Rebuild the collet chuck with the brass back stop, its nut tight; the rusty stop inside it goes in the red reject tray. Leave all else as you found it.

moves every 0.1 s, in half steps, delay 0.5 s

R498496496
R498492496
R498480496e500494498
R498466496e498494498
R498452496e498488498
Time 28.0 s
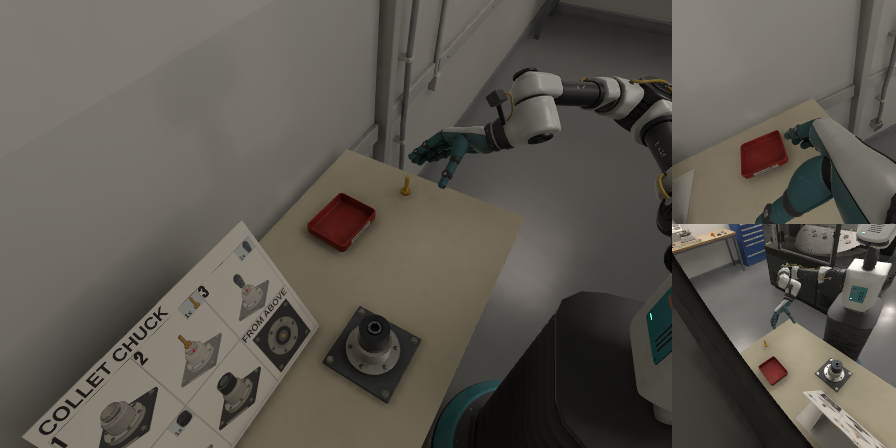C549 R549645416433564462464516592096t515488623i521606624m504606625r487607622l472604602e664625438

R498446496e495488495
R498434496e491486495
R497440496e493480495
R497446496e495474495
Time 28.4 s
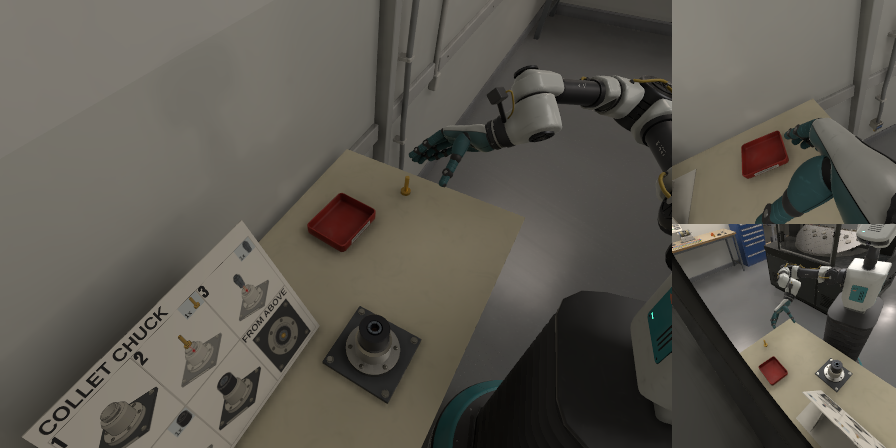C549 R549642416433563462464516592096t515488623i521606624m504606625r487607622l472604602e664624438

R496452498e498468496
R496452498e500464496
R498452496e500462496
R498450496e500460496
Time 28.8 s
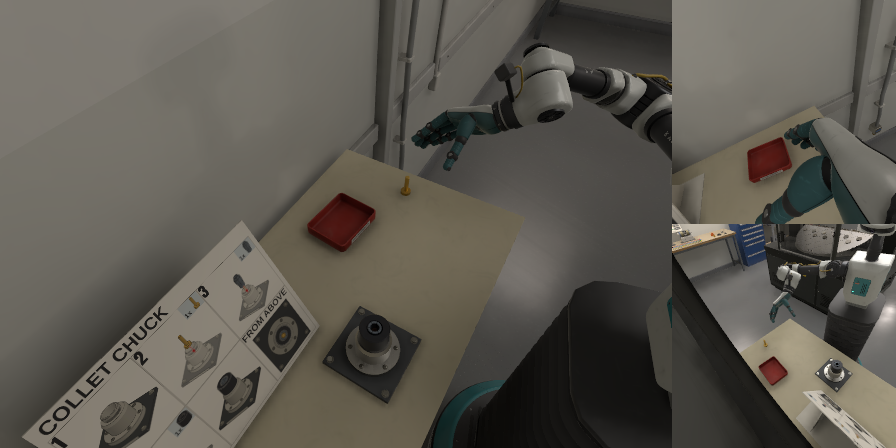C549 R550630416433563462464516592096t515488623i521606624m504606625r487607622l472604602e661622437

R496452498e502458496
R496454498e504456497
R498456496e506454499
R498462496e508454499
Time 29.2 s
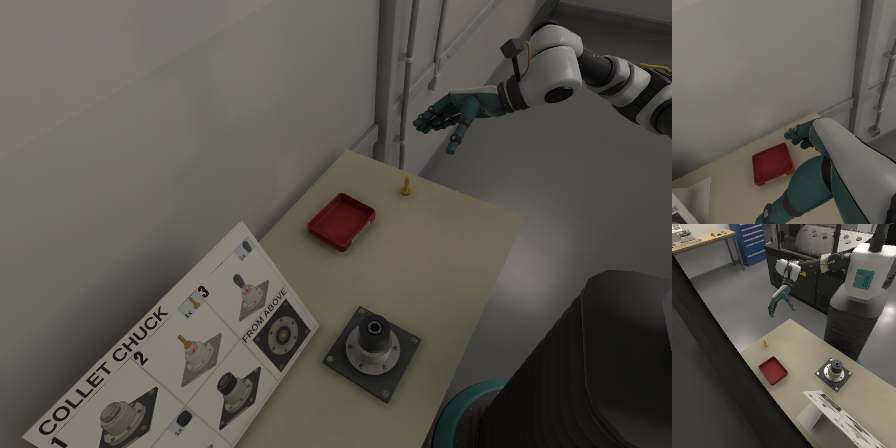C549 R549621416433563462464516592096t515488623i521606624m504606625r487607622l472604602e660617436

R498474498e510460499
R496486498e508476499
Re506490503
hold
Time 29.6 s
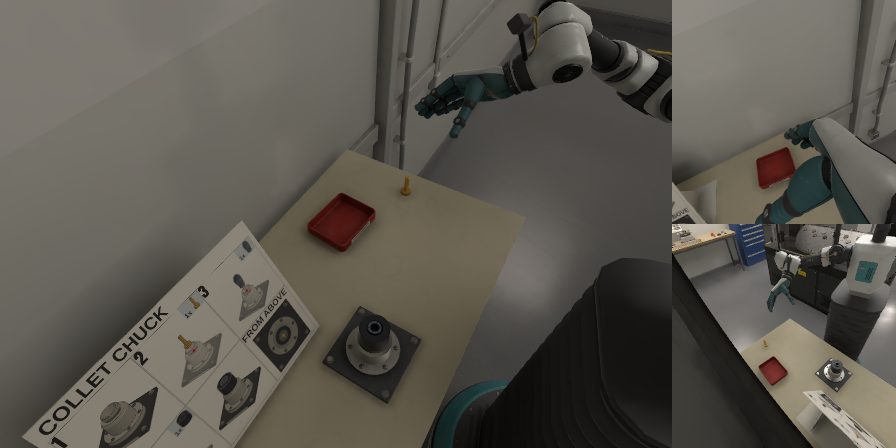C549 R549611416433563462464516592096t515488623i521606624m504606625r487607622l472604602e659609435

hold
hold
hold
B498502504
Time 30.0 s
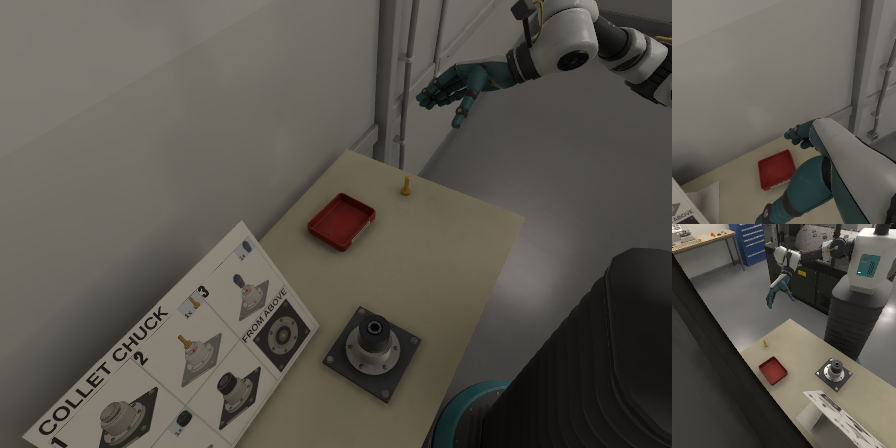C549 R549608416433564462464516592096t515488623i521606624m504606625r487607622l472604602e660605434

B493510515
B487520530
B480529544
B474536555
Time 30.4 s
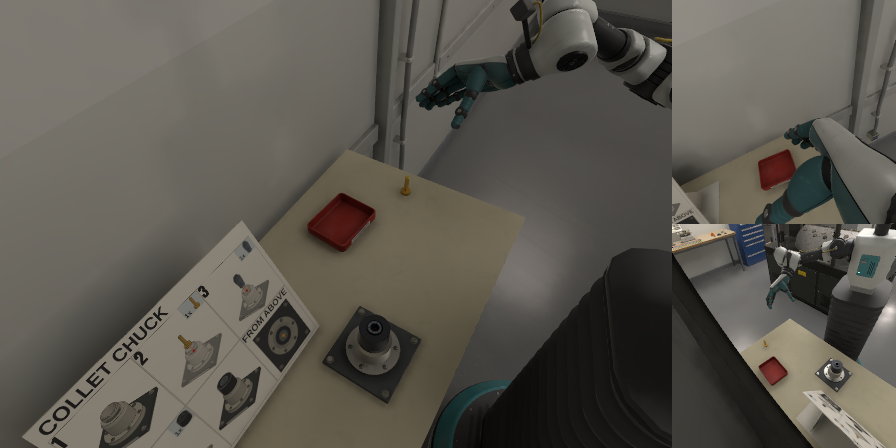C549 R549609416433564462464516592096t515488623i521606624m504606625r487607622l472604602e660605434

B470540562
B469541564
B472538560
B476534553
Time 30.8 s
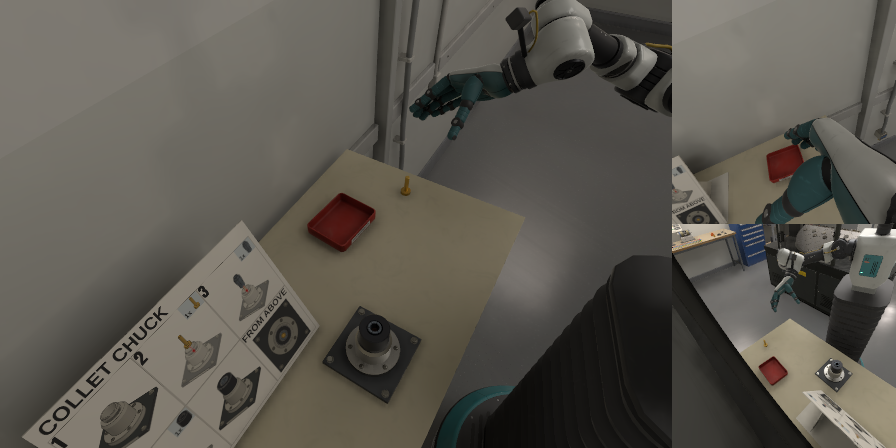C549 R543609401436563457456517588096t515488623i521606624m504606625r487607622l472604602e651606427

B481527542
B487517527
B494507512
hold
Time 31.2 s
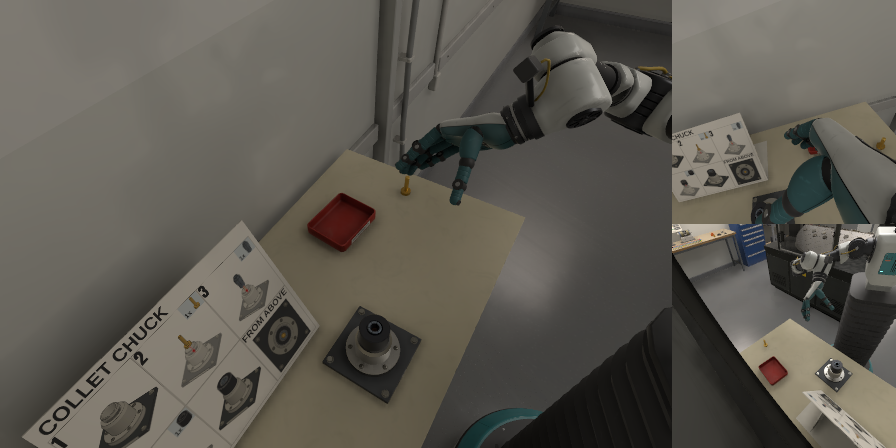C549 R536608359445564446441516579096t515488623i521606624m504606625r487607622l472604602e638605407

R496500503
hold
hold
hold
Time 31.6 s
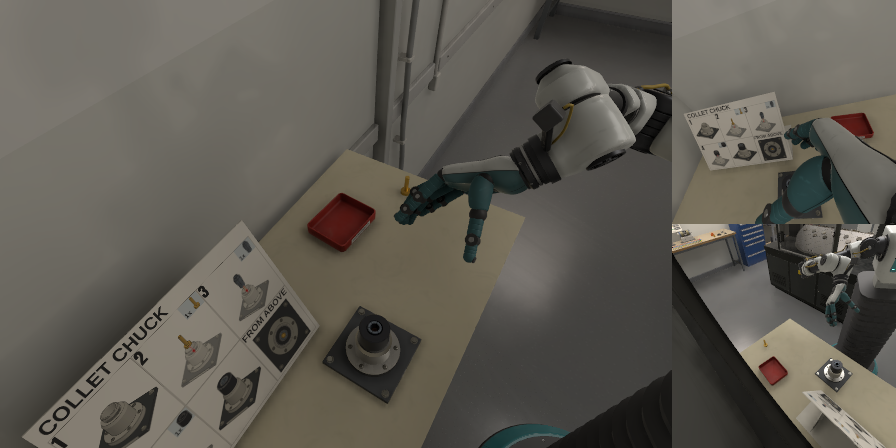C549 R536608341450564441434516574096t515488623i521606624m504606625r487607622l472604602e633604398

hold
hold
hold
hold
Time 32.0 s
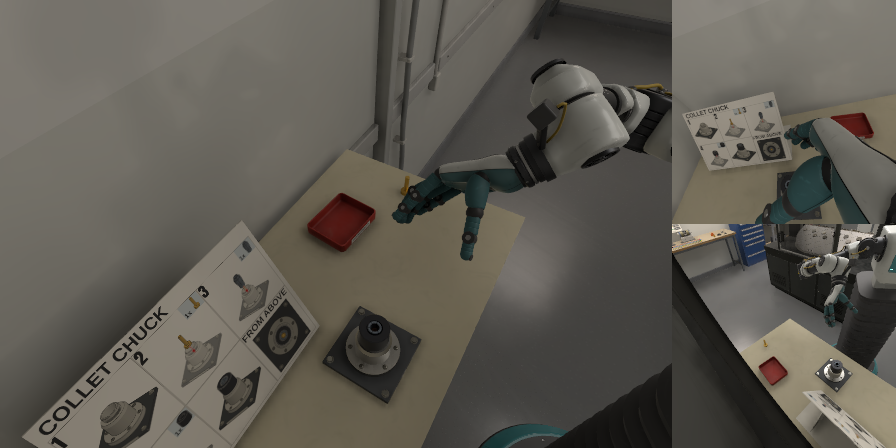C549 R535609343450564441434516574096t515488623i521606624m504606625r487607622l472604602e632605398

R498496496r500499500
Ri501500500m501500500r500480501l501492504
Ri502500500m502500500r501448487l503463506
Rr502437457l507439486
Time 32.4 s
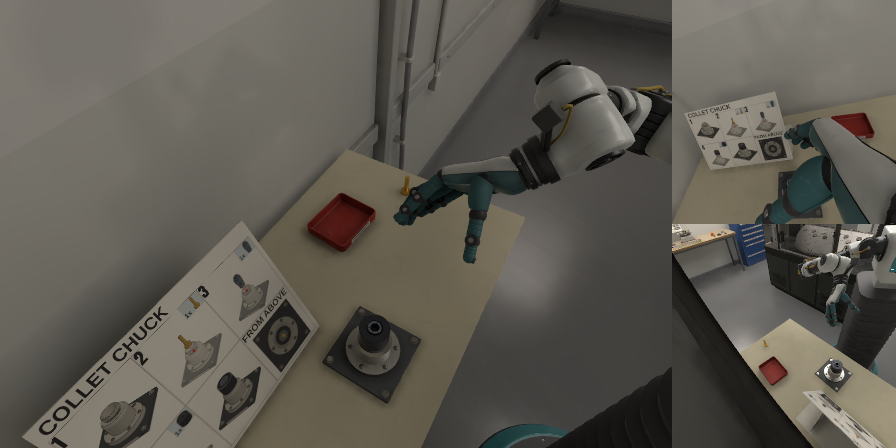C549 R535608342450564441434516574096t515488623i521606624m504606625r487607622l472604602e632605398

Ri502500500r502457447l507445457
Rr502485460l505472453
Rr501498486l501496471
Rr500500498l500500493
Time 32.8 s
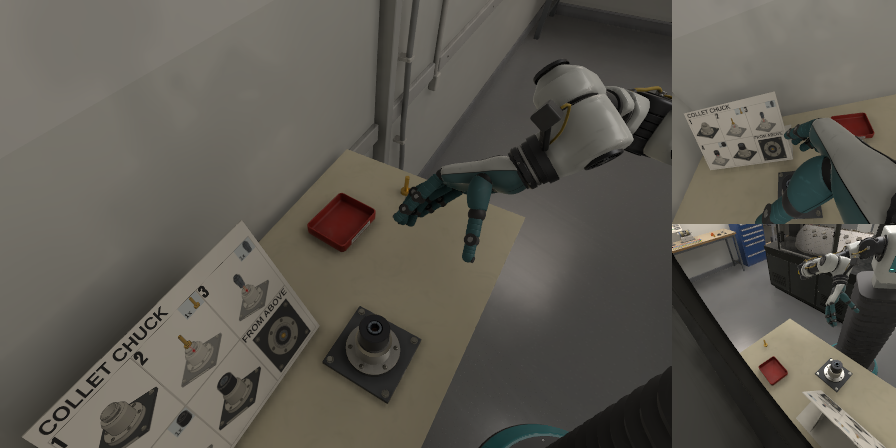C549 R535608342450564441434516574096t515488623i522605624m505606625r488583622l473592607e632606397

Rr500500498l500500498
Rr500500498l500500498
R497494492498500502500r500500498l500500498
R493492487493500505500r500500498l500501499
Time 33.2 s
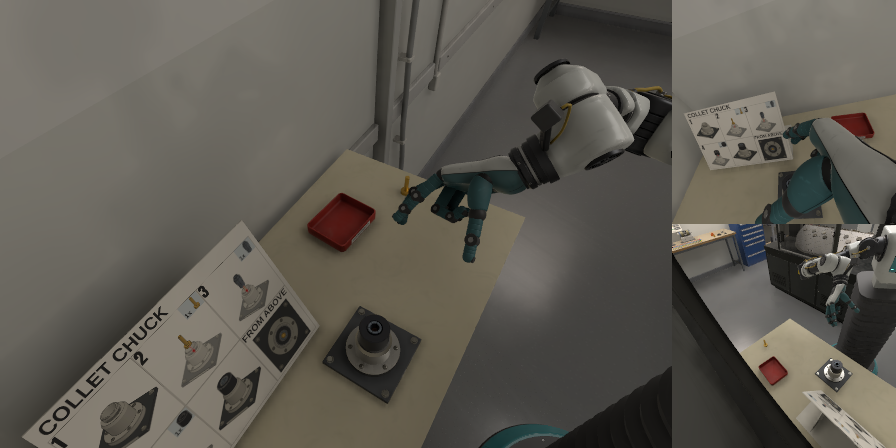C549 R535608342450563441434516574096t515488623i524605624m506606625r490540569l479538563e632606397

R488488484487498507500
R484486482485498508500
R483482478481498510500
R479478473476498511500
R477474471472498515500
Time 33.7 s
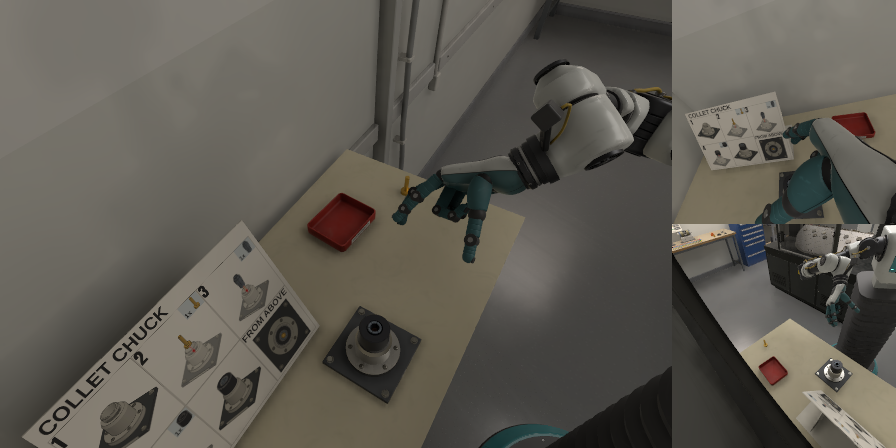C549 R534608341449562440434517573096t515488623i524605624m506606625r490540567l479539560e632606397

R473468471468498516500
R473464471464496518500
R473458471459496519500
R473454473455498521500
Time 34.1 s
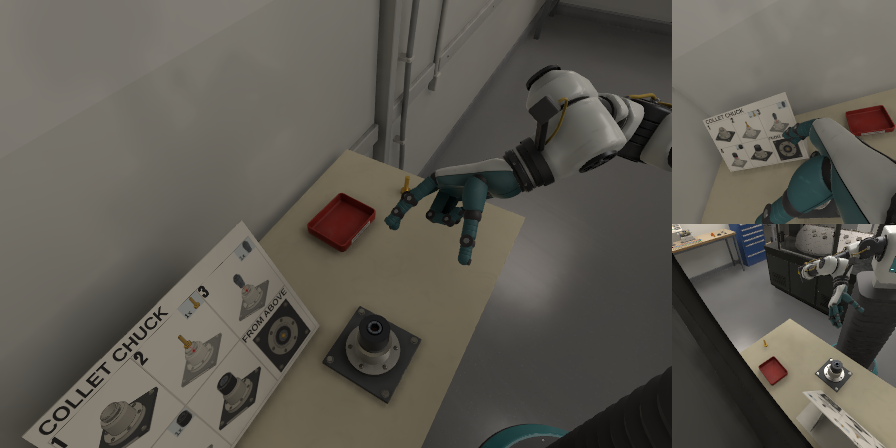C549 R531604337446549432432522570096t515488623i524605624m506606625r490540566l479539560e630610396

R473450477453498523500
R474446481449498524500
R475442487445498524500
R477440493441498525500
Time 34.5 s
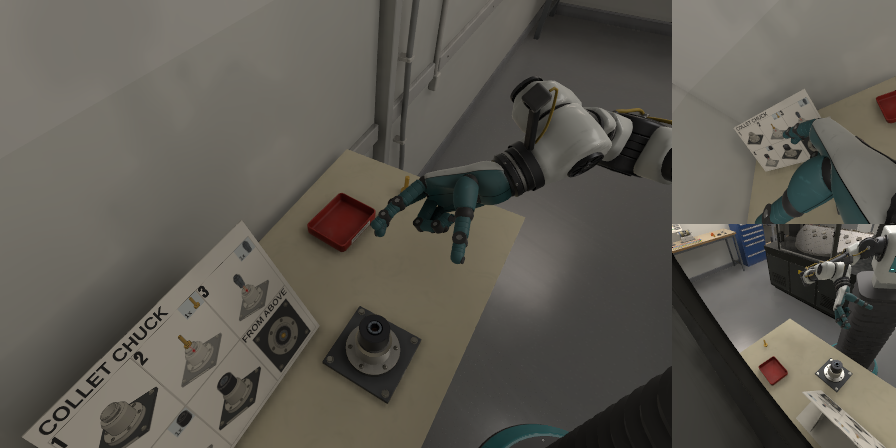C549 R525597331444524421427530561096t515488623i524605624m506606625r490540566l479539560e628615393

R480440502438498527500
R485440510436500527500
R487444521432500526500
R492448529430500528500
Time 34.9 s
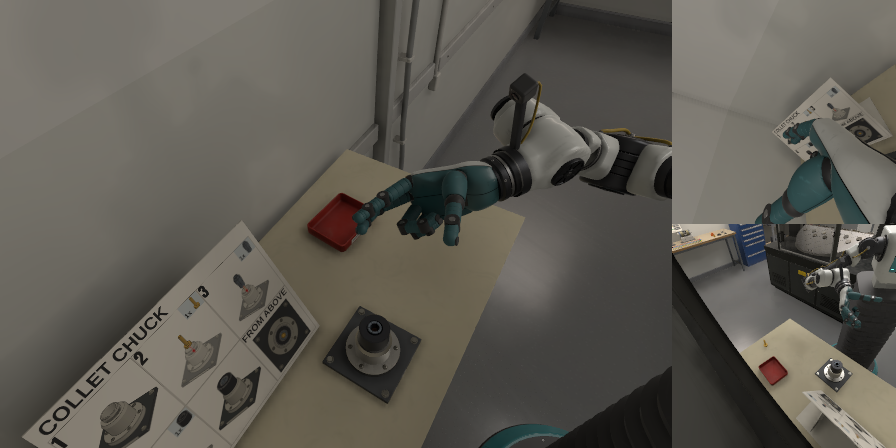C549 R520585328444487418421538548096t515488623i524605624m506606625r490540566l479539560e625623387

R495456540428500530500
R498464548426502529500e486544448
R501478557426504529500e486542446
R509488561426504531500
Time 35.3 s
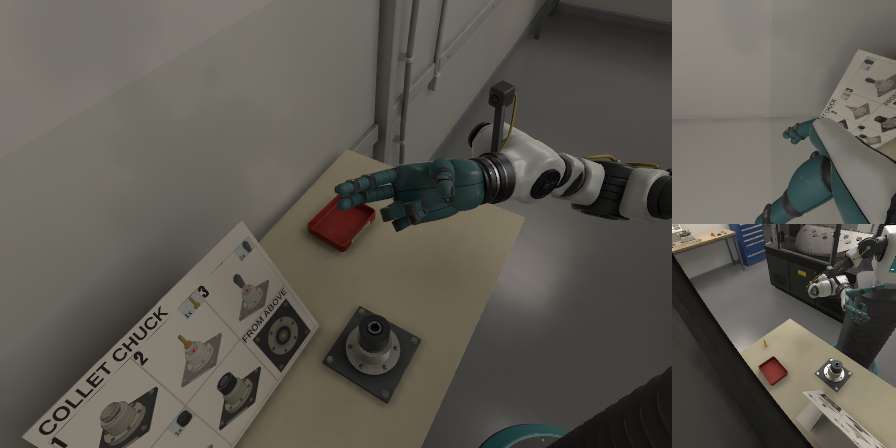C549 R516572331451443434413540530096t515488623i524605624m506606625r490540566l479539560e622632380

R512504566426504531500
R516520568424506531500
R518536569424508531500
R520548567421508533500
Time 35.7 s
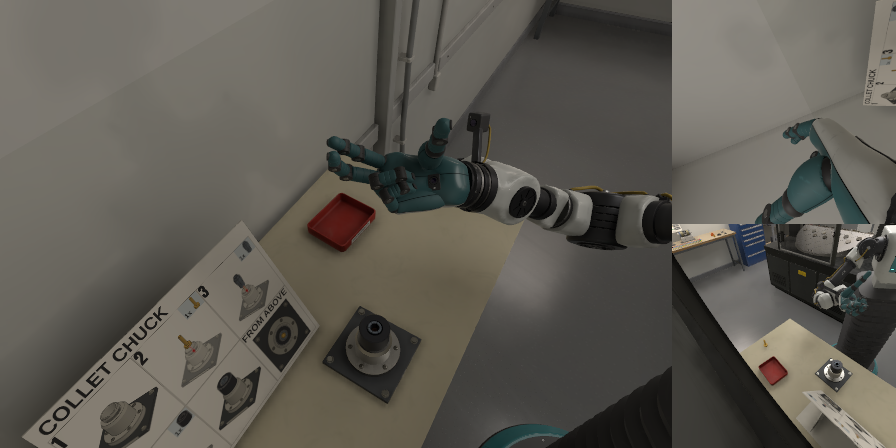C549 R516563343466410472406532511096t515488623i524605624m506606625r490540566l479539560e618641368

R522560567413504538500
R520574565408500543500
R517590558404498547500
R517604546403500549500
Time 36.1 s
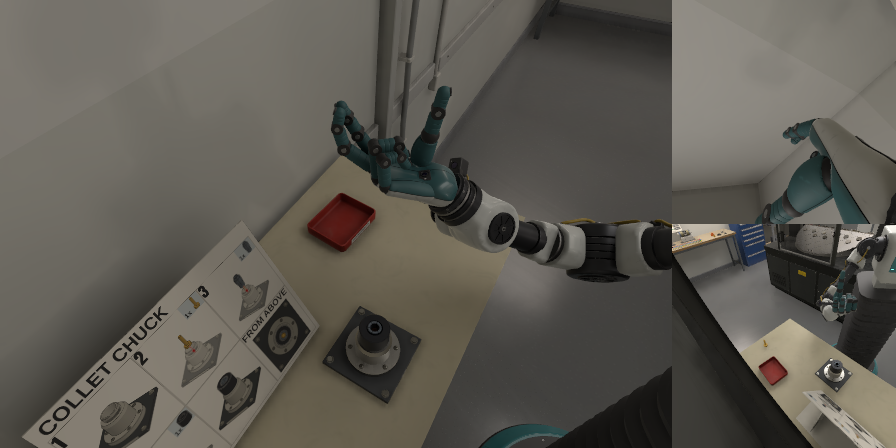C549 R519567359486404523401515503096t515488623i524605624m506606625r490540566l479539560e616648356

R514616532403502551500
R508622513407506553500
R502620498408508557500
R494604485416508558500
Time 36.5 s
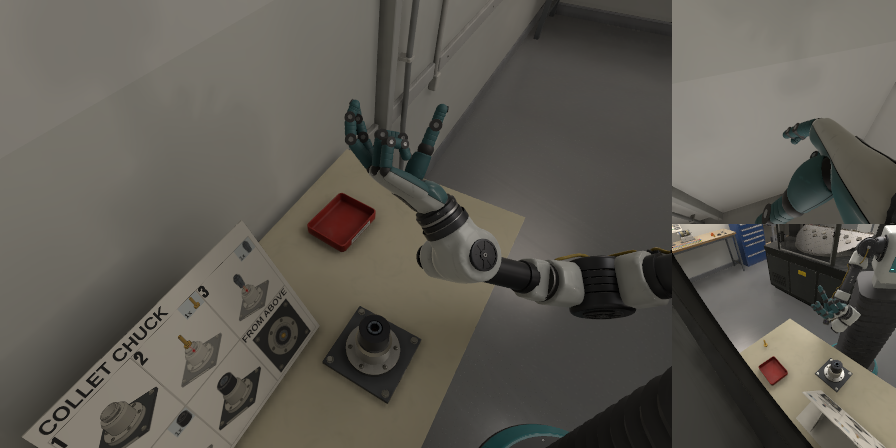C549 R524583375510435576401487503096t515488623i524605624m506606625r490540566l479539560e612652341

R487588478425508555500
R483580472431510552500
R482572464434514548500
R481566455438518545500
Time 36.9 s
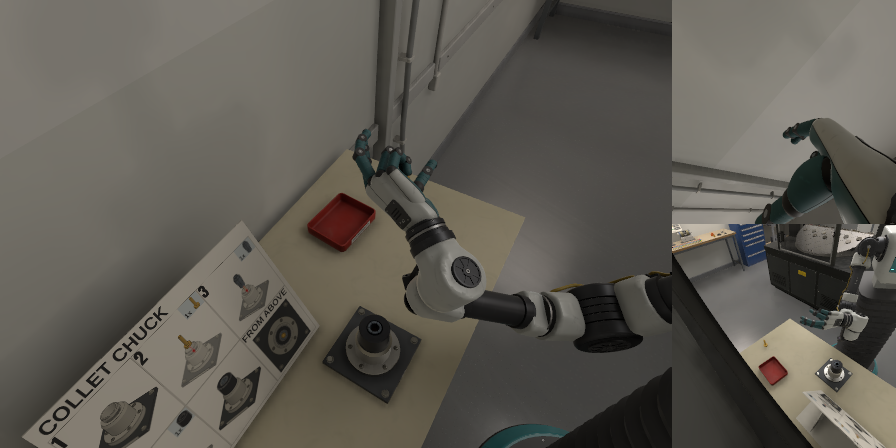C549 R526611380525502597412460524096t515488623i524605624m506606625r490540566l479539560e606652327

R484558450443520541500
R484554446447522536500
R489546444452524530500
R489540442454524527500
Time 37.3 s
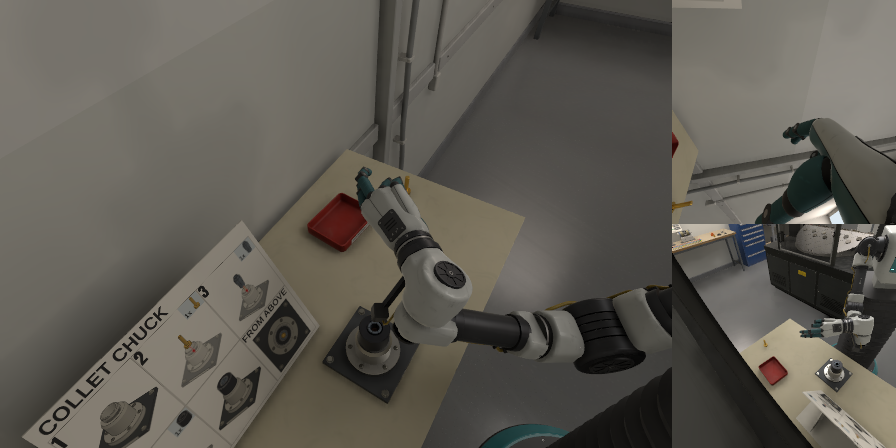C549 R523631374521556580432449553096t515488623i524605624m506606625r490540566l479539560e601649320

R493534445459524523500
R493530445463524520500
R494524447468524516500
R496520449470522513500
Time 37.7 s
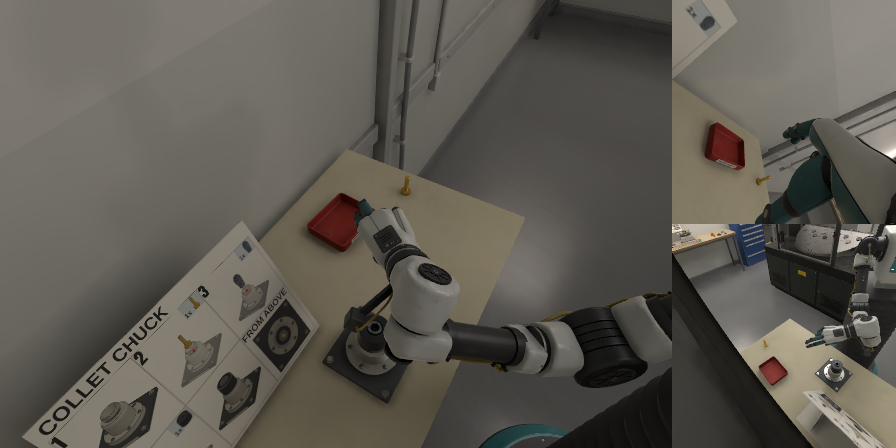C549 R519644363512586550455460579096t515488623i524605624m506606625r490540566l479539560e597645314

R500514454475520509500
R501512458479518508500
R501510462481516506500
R500506468483514504500
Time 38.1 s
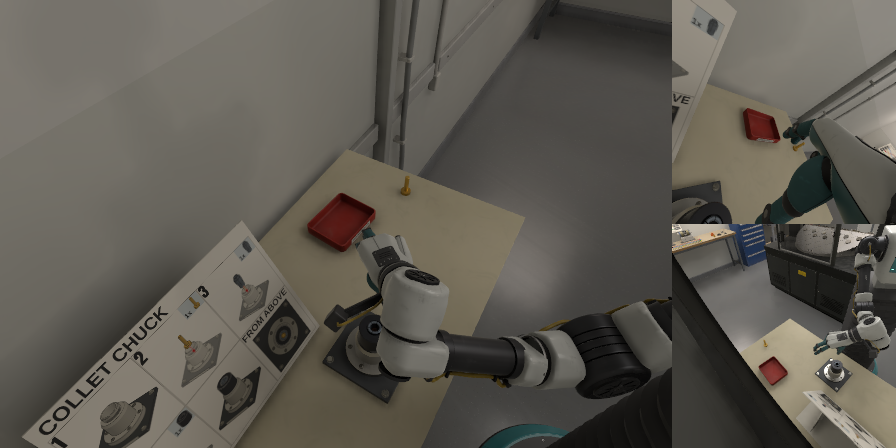C549 R517652351505597524474478594096t515488623i524605624m506606625r490540566l479539560e594642310

R501502474488510503500
R502502480492508503500
R504500484494506501500
R503498490
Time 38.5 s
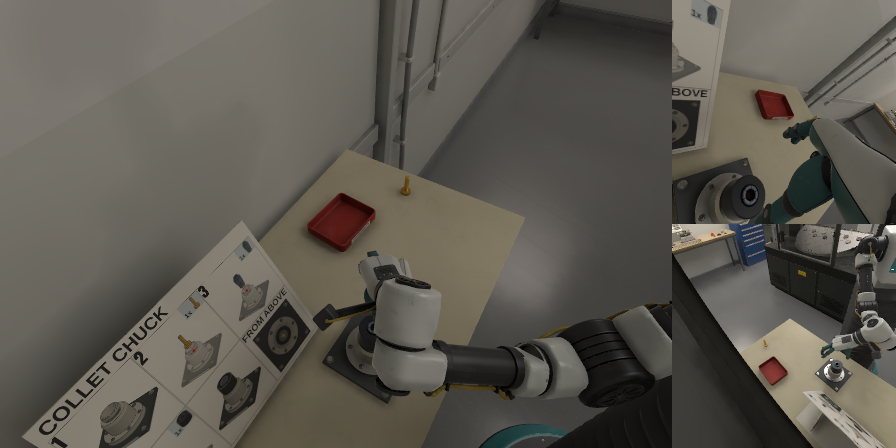C549 R516656342501600508488492599096t515488623i524605624m506606625r490540566l479539560e593639307

hold
hold
hold
hold
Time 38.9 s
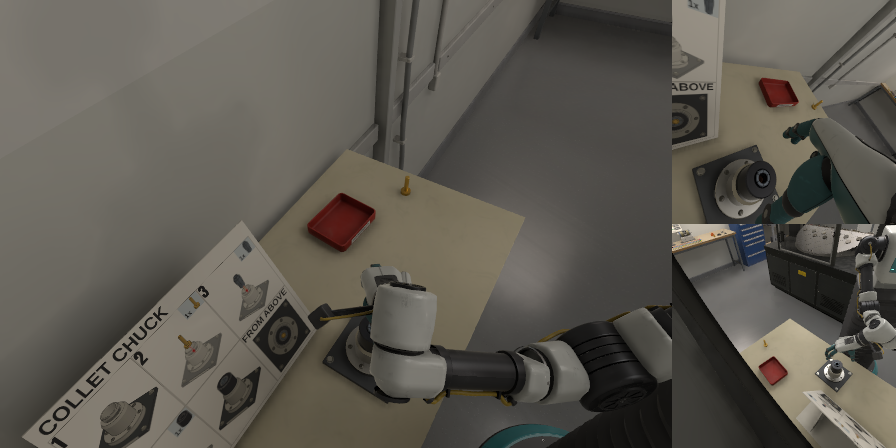C549 R516657337500600501495499600096t515488623i524605624m506606625r490540566l479539560e592638306

hold
R502494496
R504492497
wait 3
R504510502
R505524507t500505501i500493501m500494500
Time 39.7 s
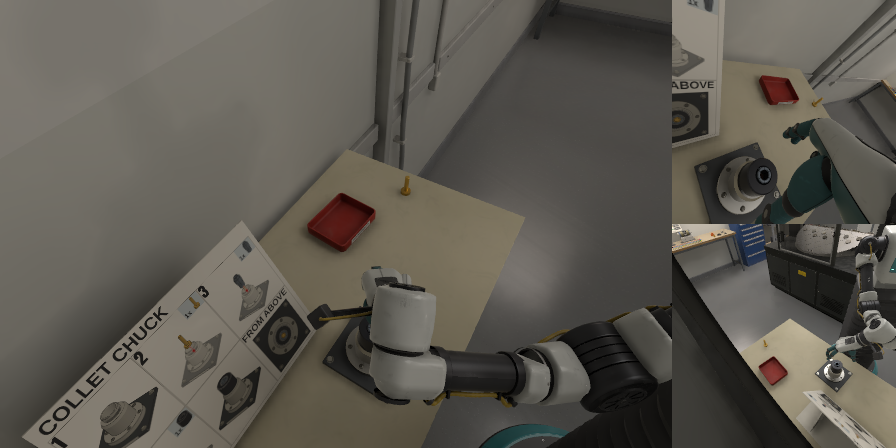C549 R516657337500600500495500600096t515488623i524605624m506606625r490540566l479539560e592638305

R507536509498502500500t500512501i500485501m500488500
R507542505t500512501i500486501m500488500
R504544502t500511500i500496500m500489500
R502546498t500505500i500497500m500495500
R502544498t500502500i500499500m500499500
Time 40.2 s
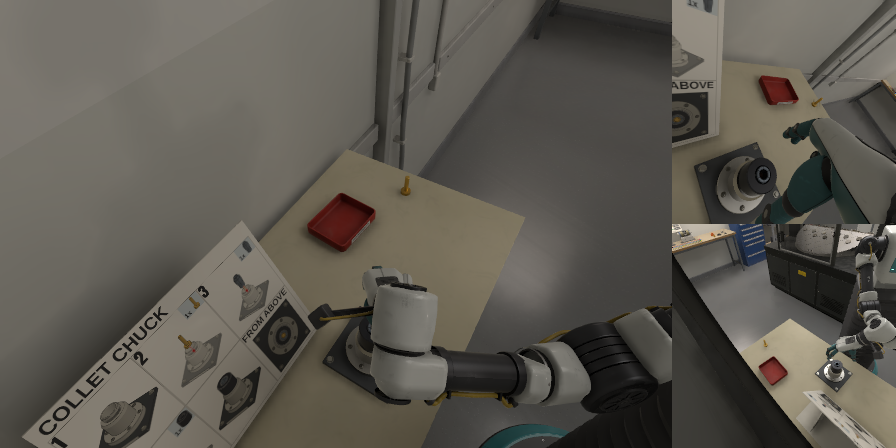C549 R516658337500600500495500600096t515488623i524605624m506606625r490540566l479539560e593639306

R502542498t500507501i500495500m500498500r500500499l500500499
R502536498t500501500i500501500m501500500r500500499l501500500
R502526498t500505500i500499500m500497500l500500499
R502512498t500498500i500501500m500499500r500500501l501500500
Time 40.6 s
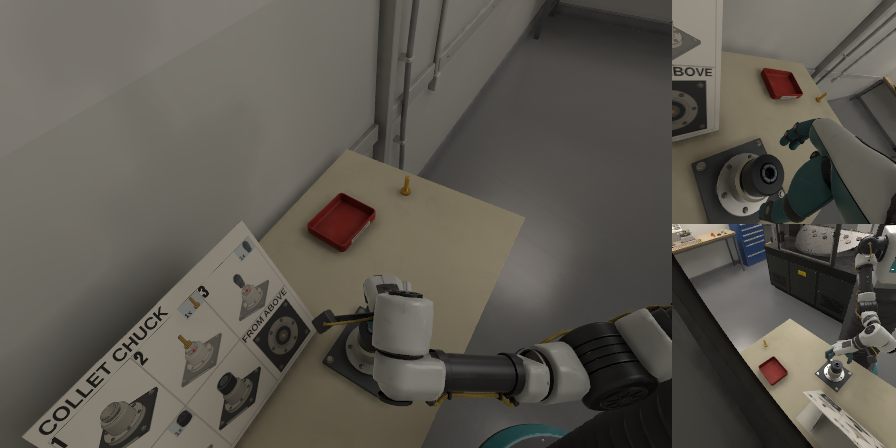C549 R517667339500600499496501600075t515502624i524592626m506592625r490540566l479539560e595642307

Rm500499500
Rl500500501
hold
hold
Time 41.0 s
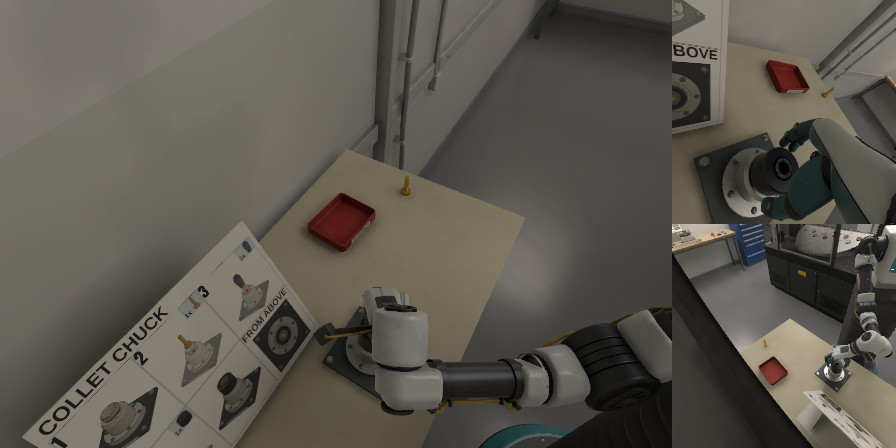C549 R517676338501600499496501600069t515506625i524589626m506590625r490540566l479539559e597644307

Rt500510500i500489500m500488500
Rr500500499
Rt500509500i500490500m500489500
Rt500497500i500500499m500499500
Rt501510499i499495499m500494498r500500499l500500498
Rt501523496i499489498m500489496r500500497
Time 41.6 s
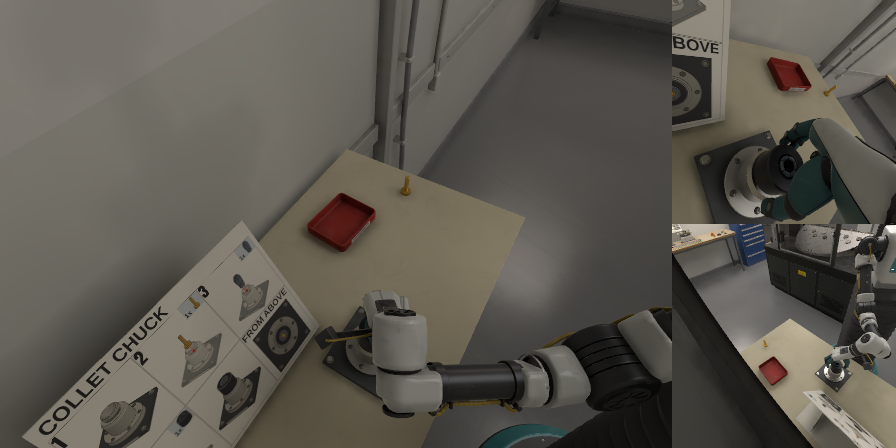C549 R517677338500600499496501600067t515506625i524588626m506587625r490540567l478539560e597644307

Rt502532493i498484498m500484495l501500497
Rr500500497
R502496498500474502500t502532492i498481497m499480495r500500497l501501497
R502496498500430502500t502530493m499481495r500500497
R500496498500396502500t500528494i499482498m500482496r500500497l500500498
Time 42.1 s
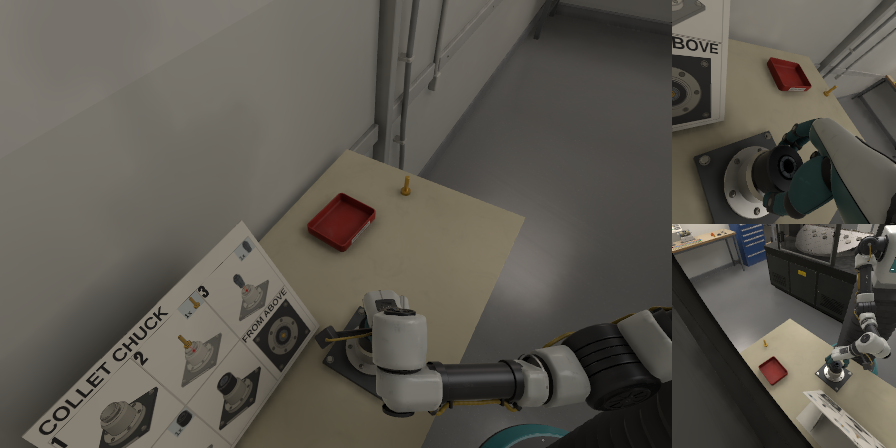C549 R517677339500600499496501600053t515512625i524581625m506580625r490540565l478539559e597644307

R498496496500380502500t495526495i500483498m502485497r500500497l500500498
R498496496500378502500t493524495i500484498m502487497l500500498
R500498496502378502500t495522496i500486498m501487497r500501498l500501498
R502498496500380502500t498520497i499488499m500488498r500501498l500501498
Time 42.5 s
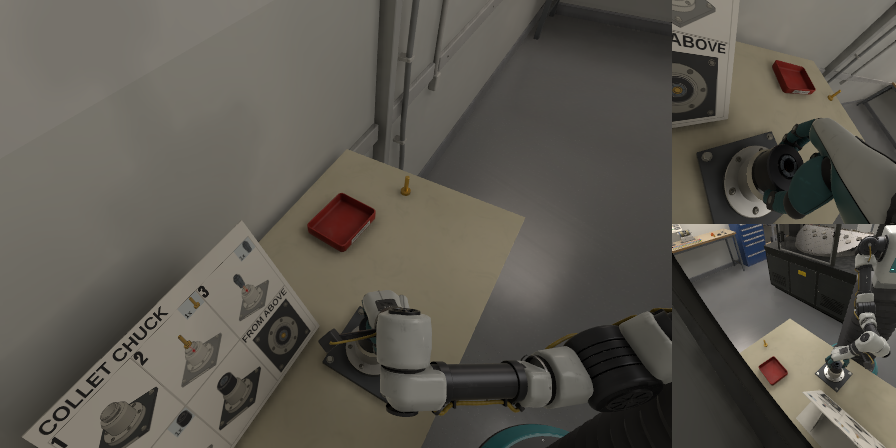C549 R517677339500600499476501597051t520513625i523581625m504578625r490540561l479540555e601647308

R504496497500382500500t500518498i499490499m500489498
R504498497500382500500t501517498i499491499r500501499
R504498497498382500500t502518498i499490499l500501499
R504498497498380500500t502520497m500488497r499502499
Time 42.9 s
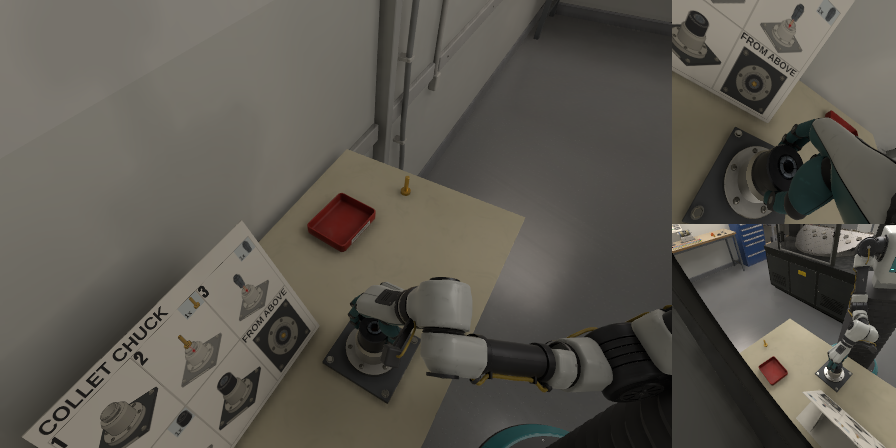C549 R517677339500600500412500548052t514513624i524579625m506579625r490540558l479540553e613656316

R504498498498380500500t503521497i499489499
R504498498498382500500t503522497
R504498498498384500500m500487497
R504498498498390500500t502523496i498488498
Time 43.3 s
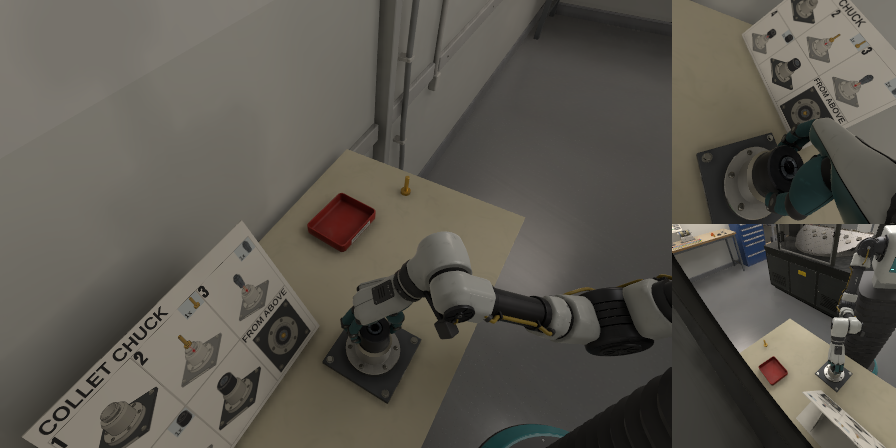C549 R517677338500600501405500469052t513512624i524579625m506579626r490541557l478541552e613654335

R504498498500404500500
R504498498500416500500
R504496498500430500500
R504496498500458498500t501524496
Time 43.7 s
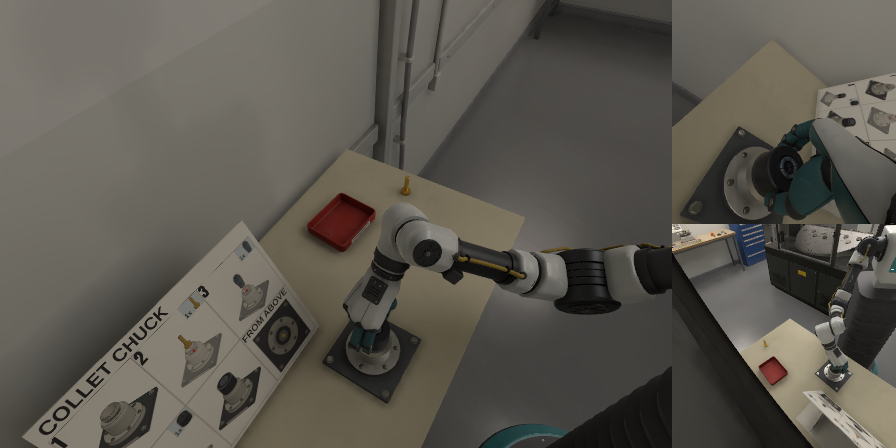C549 R517677338499600500458500409052t514512624i524579626m506579625r490543556l478542551e600643344

hold
hold
hold
R504496500500502502500t501516498i499492499m500492498
